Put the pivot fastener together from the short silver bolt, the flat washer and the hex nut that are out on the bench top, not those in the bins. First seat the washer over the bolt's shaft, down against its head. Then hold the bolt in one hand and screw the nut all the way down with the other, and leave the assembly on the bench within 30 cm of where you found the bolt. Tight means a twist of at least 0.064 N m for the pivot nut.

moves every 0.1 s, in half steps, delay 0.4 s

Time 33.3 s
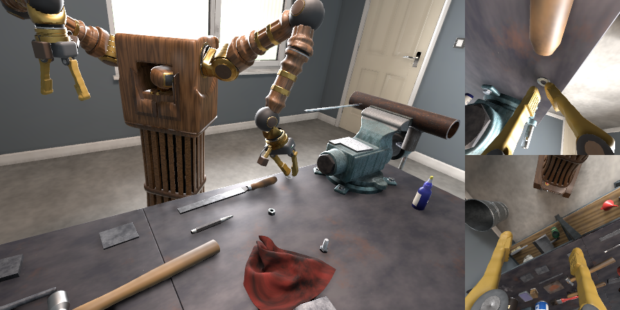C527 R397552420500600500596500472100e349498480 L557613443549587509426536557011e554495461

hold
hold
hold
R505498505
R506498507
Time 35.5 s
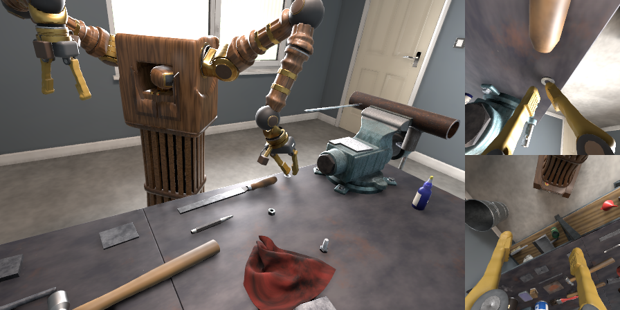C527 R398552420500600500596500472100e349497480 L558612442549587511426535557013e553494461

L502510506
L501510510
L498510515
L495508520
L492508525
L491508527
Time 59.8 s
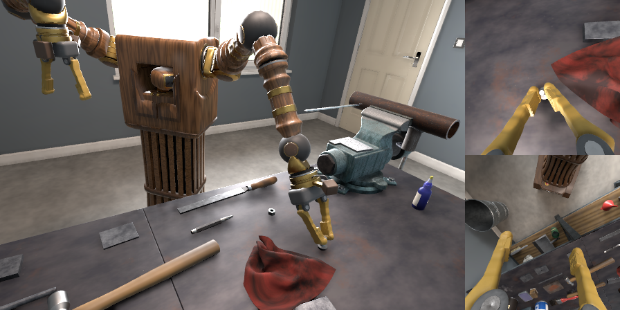C527 R398552420500600500596500472100e349498480 L560610362535581452419500441008e518506434

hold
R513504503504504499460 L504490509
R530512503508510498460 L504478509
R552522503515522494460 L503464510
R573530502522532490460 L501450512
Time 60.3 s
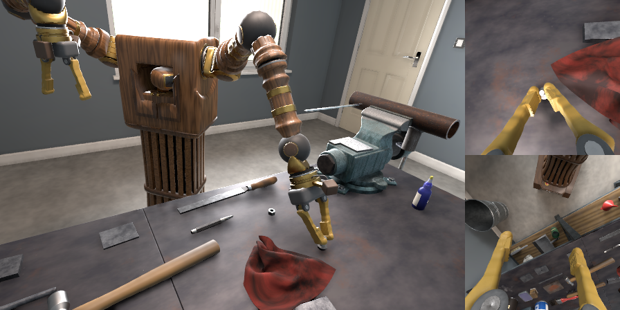C527 R398552420500600500596500472100e349498480 L559610362535581453420500441008e518506434

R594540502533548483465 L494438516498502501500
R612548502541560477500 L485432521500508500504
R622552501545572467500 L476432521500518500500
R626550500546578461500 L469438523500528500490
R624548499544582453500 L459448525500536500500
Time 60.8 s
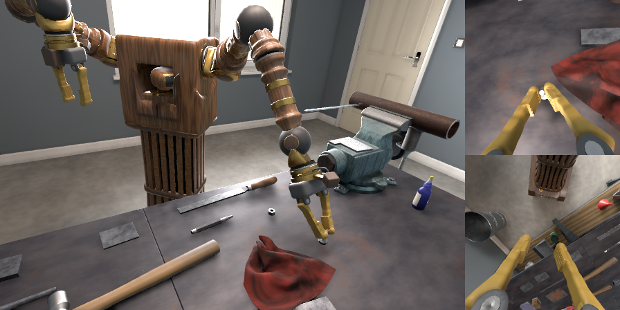C527 R406555420504600509592500460037e354500476 L559605363535581453419500441009e516503435

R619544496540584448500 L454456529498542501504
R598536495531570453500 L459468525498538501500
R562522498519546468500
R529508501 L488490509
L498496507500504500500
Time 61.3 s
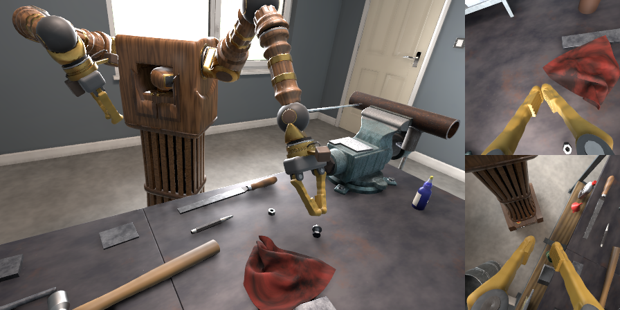C527 R429565419536589528562500422028e364512467 L552593366527581448411500454000e519491443

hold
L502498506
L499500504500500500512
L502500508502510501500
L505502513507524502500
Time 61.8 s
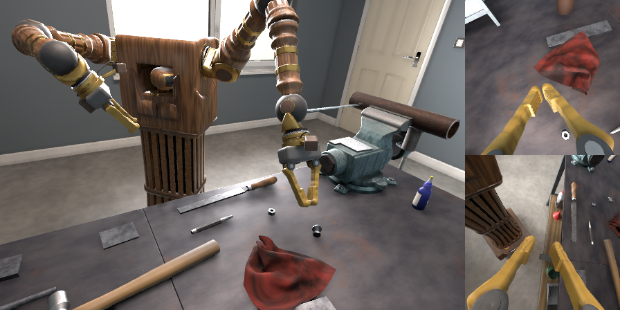C527 R439569418557578525540500409028e361520465 L548590368519581444406500467003e527486450

L511504520513546503500
L515504525517566502500
L518506528525588500500
L519508534530608496500
L520508538534622489500
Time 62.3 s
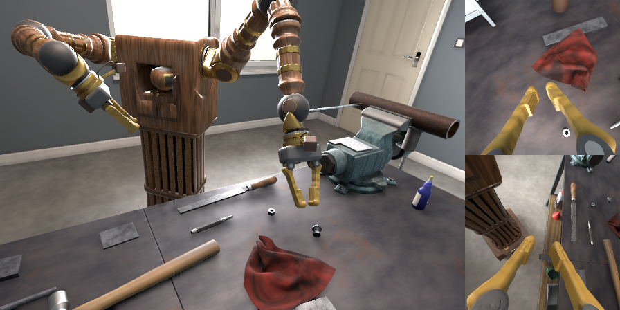C527 R439569418558578525540500408028e361520465 L547590369514582444403499474015e529486450

L523508540535630485500
L523506540534632479500
R500500506 L523506540530632473500
L522506538525632469500
L524506535518632464500
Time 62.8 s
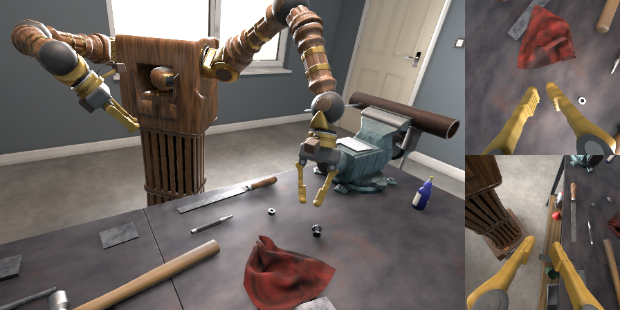C527 R439569418558578525540500408028e361520465 L550592373485591461408501538015e540491453

L525504531511634462500e476538463
L524504529504634462500
L525506524496634462500
L525506523490634463500
L522508519483634465500
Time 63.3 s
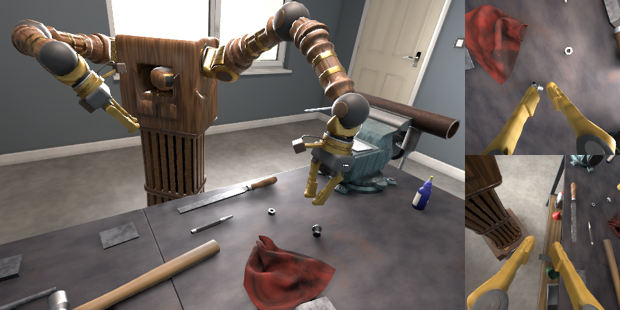C527 R439569418557578525540500408028e360520465 L554594379484599495473501596015e541500447

L521510517479634468500
L518516514473634474500
R501498504 L516520512470634479500e569520544
L510522508469628485500
L506524507471618491500
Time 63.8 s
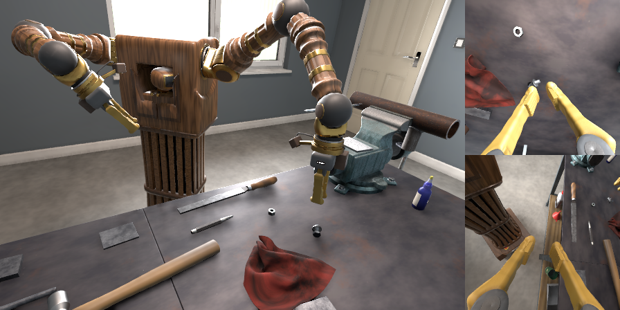C527 R439569418557578525540500409028e360521465 L559596383506600494560501580015e540497449

L501524504476602496500
L499524502483586498500
L498524501490562501500
L499524498496538499500
L500520500
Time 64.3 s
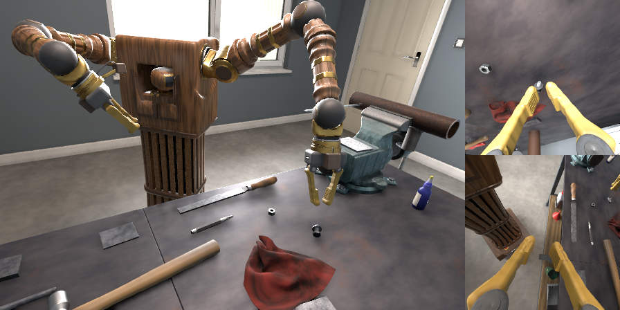C527 R439569418557578525540500409028e361521465 L562600384501595469600501506015e555498462

L501514502
hold
L502500506
hold
hold
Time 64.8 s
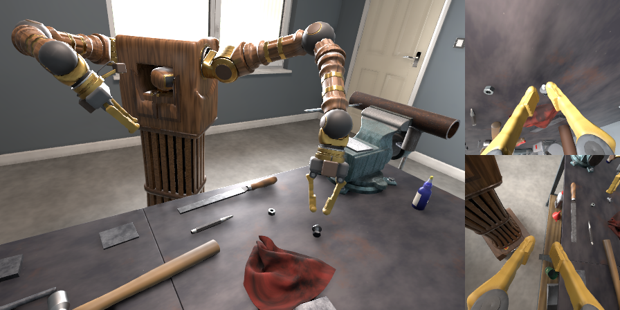C527 R439569418557578525540500408028e360521465 L561606383490593466596500471015e567511468

hold
L501502502
L499508496498498501500
L498516492
L498518492
L499518496500500500500
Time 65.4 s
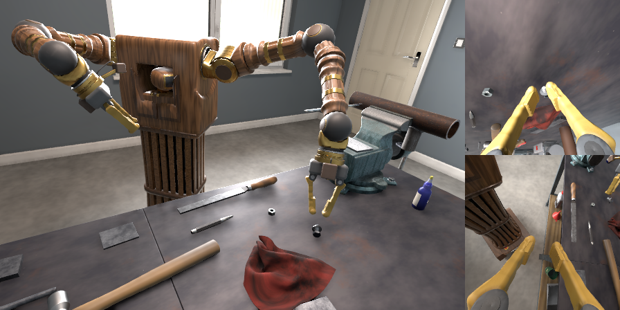C527 R439569418557578525540500408028e360521465 L561607383490593466596500471015e567511467

L502518499
L501516504
L501512504
L501506502
L501502502
